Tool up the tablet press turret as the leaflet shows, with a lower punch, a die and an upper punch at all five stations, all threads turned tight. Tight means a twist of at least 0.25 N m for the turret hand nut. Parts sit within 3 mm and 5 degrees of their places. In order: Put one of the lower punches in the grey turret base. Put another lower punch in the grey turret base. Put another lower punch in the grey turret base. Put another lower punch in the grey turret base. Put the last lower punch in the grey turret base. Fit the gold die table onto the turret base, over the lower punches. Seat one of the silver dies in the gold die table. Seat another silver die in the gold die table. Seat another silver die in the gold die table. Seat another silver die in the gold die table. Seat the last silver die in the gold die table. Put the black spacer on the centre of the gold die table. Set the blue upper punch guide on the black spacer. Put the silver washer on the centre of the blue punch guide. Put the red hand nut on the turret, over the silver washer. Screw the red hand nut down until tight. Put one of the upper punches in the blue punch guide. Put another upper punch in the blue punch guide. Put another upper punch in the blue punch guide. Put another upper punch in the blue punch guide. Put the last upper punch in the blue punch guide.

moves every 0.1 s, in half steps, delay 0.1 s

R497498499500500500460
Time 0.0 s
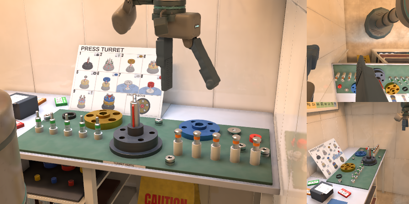C519 R507556429499600500415500553090e447420410

R489486505500502500460
R477468516500502500460
R457456533500504500460
R437456549500506500478
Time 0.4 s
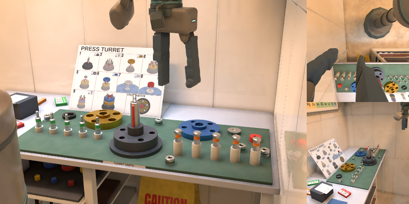C519 R504551432499600500416500555050e442417410

R421466562500506500500
R416472568502506499500
R413480571503508501500
R411484572501508502500
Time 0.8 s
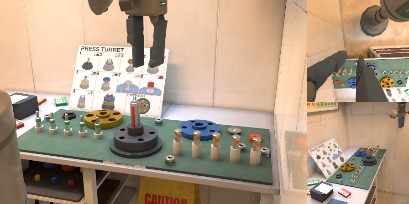C519 R488546446500600500419500559031e430412413

R411486572501508502500
R411488572501506502500
R411490572501506502500
R411492572501506502500
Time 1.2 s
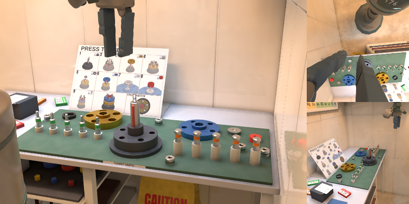C519 R471544460500600499422501563031e421411416

R412492573503508501500
R412494573504508502500
R409496573504508502500
R411496572501506502500
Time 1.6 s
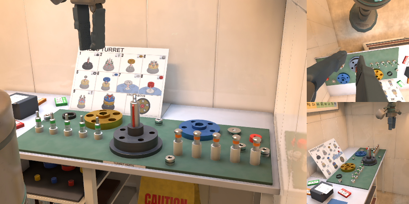C519 R453543475501600500426501567031e415410420

R412496573501506502500
R412496573501506502500
R411498572502508503500
R411498572502508503500
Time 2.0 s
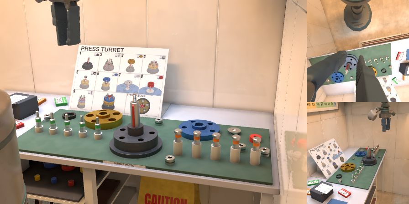C519 R436542490501600499429501571031e410411426

R414498572504508502500
R414498572503506501500
R417500567501506502500
R425498560501506502500
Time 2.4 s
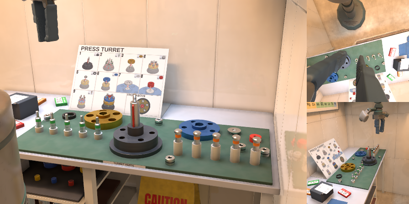C519 R419542505501600499433501574031e405414435

R438498551
R448498542501504502500
R460498534
R470498523501502502500
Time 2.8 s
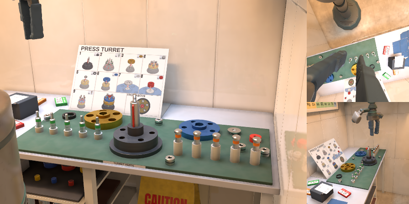C519 R408542514501600499435501576031e402417441

R483498511
R492498503
hold
hold
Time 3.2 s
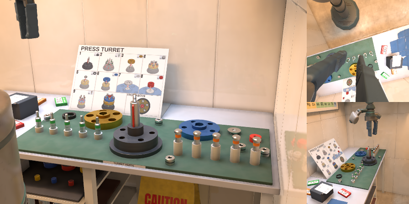C519 R406542516500600500435501576031e401418442

hold
B501499500
B508496500
B520490500
B534483500
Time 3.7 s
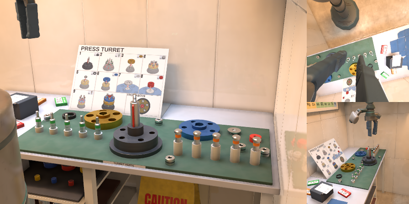C519 R408542518501600500435501576031e404418444

R508500502501502502500 B545476500
B552472500
B556471500
B555471499
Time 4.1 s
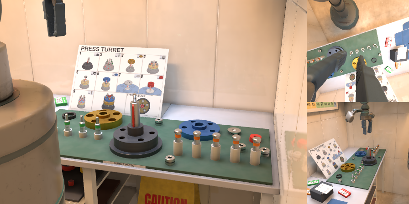C519 R429543529500600500436500577031e424418455

B550474499
B541478500
B530485500
B516492500
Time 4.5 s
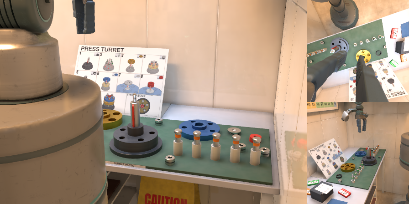C519 R446543539500600500436500577031e440417465

hold
hold
hold
hold
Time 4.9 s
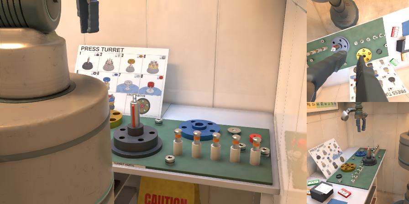C519 R446542540500600500436500577031e441417465

hold
hold
hold
R501498497
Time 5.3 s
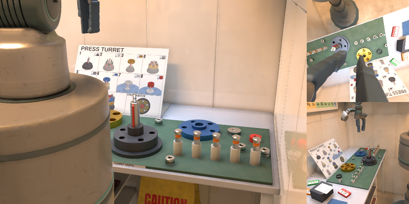C519 R446543540500600500436500577031e441417466

R501504497
R501512497e501516504
R501522497e501528502
R501530497e500538500
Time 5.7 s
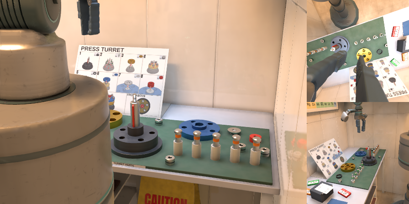C519 R446546540500600500436500577031e441420466

R501536497e501542502
R502544496e501546504
R502554496e501550509
R501552497e501550509
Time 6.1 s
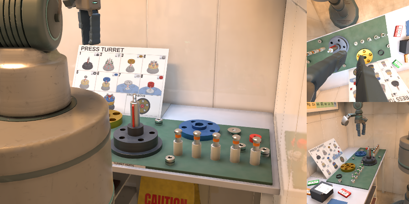C519 R446555540500600500436500577031e441429467

R501546497e501548504
R501538497e500546500
R501542497e501548502
R501544497e501548504
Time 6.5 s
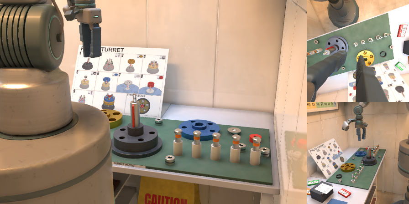C519 R446564540500600500436500577031e441438467

R501544497e501546504
R501538497e501544502
R501540497e499546503
R501540497e501546502
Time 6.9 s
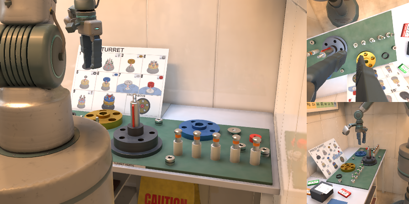C519 R446573540500600500436500577031e441447467

R501544497e501548504
R501542497e501546502
R501544497e501548504
R501540497e501546502
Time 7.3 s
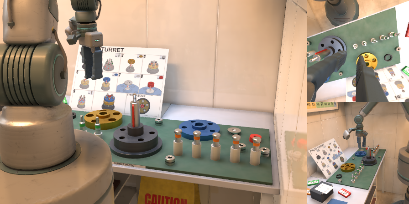C519 R446583540500600500436500577031e441456467

R501542497e499546503
R501542497e499546503
R501540497e501546502
R501542497e499546503
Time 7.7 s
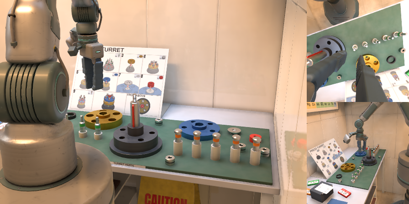C519 R446592540500600500436500577031e441465467

R501540497e499546503
R501544497e501546504
R501538497e501546502
R501540497e501546502
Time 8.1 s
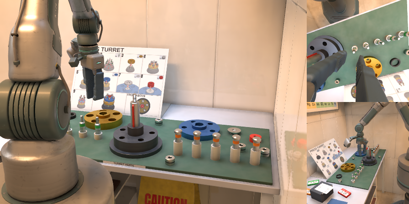C519 R446601540500600500436500577031e441474467

R501540497e501546502
R501542497e501546504
R499538498e501544502
R499532498e501542497
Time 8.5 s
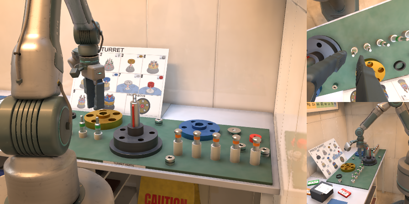C519 R446609540500600500436500577031e441483467

R501522497e501534497
R501510497e502520499
R502502499
hold
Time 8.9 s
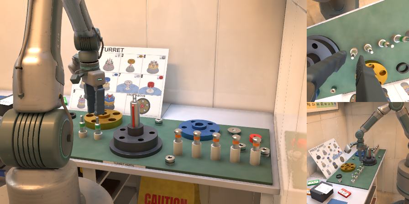C519 R446612540500600500436500577031e441488466

hold
hold
R499500496
R501518494
R503540493
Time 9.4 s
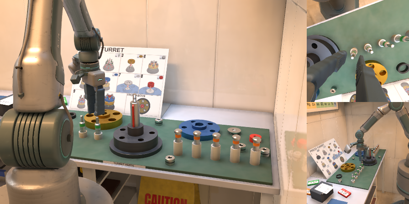C519 R446613540500600500436500577031e441488466

R503554493
R502554496
R502544496
R501532497500500500493
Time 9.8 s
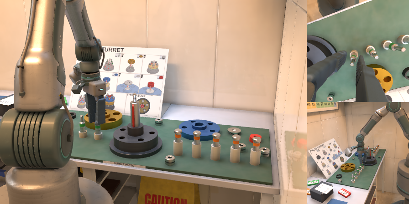C519 R447624539500600500436500577031e442492473

R502516496
R503506493500500500479
R506498494
R502498496
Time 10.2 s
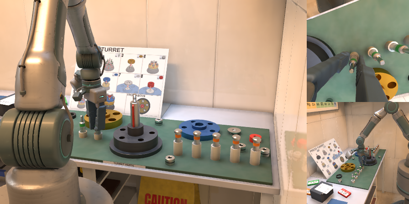C519 R447627539500600500436500577018e442492474

hold
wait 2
R501488497
R501466497
R502444496500502500500
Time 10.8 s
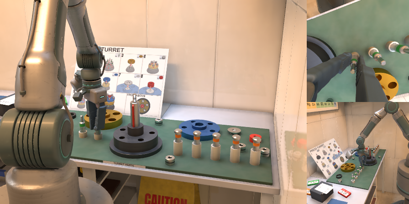C519 R447626539500600500436500577018e442491472

R508430490500512500500
R516430484500522500500
R528442474501530502500
R539458464501534502500
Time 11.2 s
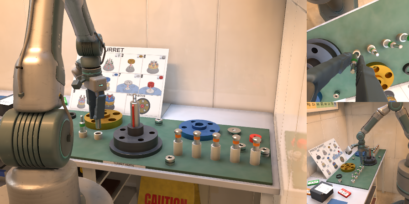C519 R449613537500600500444500583018e443486463

R546474457500538500500
R548484453499538498500
R550492452499536498500
R550496452500536500500
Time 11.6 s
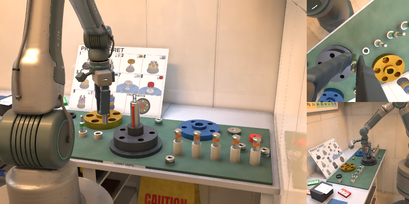C519 R458609528499600501468499595018e446483455

R550498452500536500500
R547502454502536499500
R544506458501534497500
R536510464499528498500
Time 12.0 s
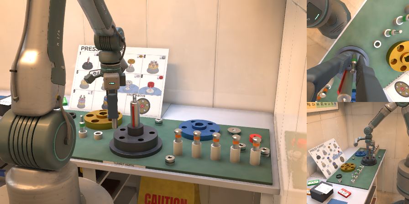C519 R468610519499600502493498600018e448481450

R525514476499520498500
R513514487500514500500
R506506494
hold
